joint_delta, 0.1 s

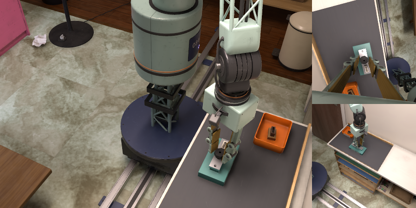R joints 53 41 121 0 18 59, 423 -514 95, 0 0 -100, -93 36 0, 41. Torso joints 160. Base. Camera 546 -1182 976, -31 62 -72, 90 44 -1

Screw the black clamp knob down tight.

R500500500501500302500 B500500500
